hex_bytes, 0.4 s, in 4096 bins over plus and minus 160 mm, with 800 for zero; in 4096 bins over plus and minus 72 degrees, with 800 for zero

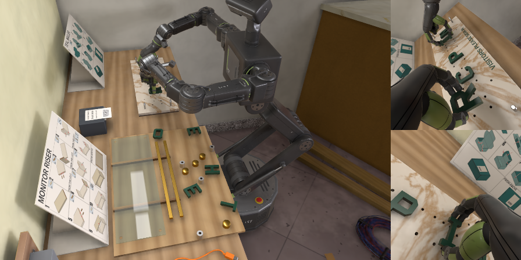R -250 929 1632, 0 100 0, -98 0 -22, 52, tips 15 13 124, 24 79 125, 6 80 125, -10 43 56, -22 42 51. L -193 880 1341, 1 100 -1, 23 -1 -97, 35, tips 15 -21 124, 24 -71 125, 7 -72 125, -10 -43 56, -22 -42 51. Base. Camera 984, 1 65 76, 100 -1 0

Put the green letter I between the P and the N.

81A7EE82980F8057FF9CF800800800800800800800800800800800800800800800800800800800800800C84800800800800800800800800800800800800800800800800800800
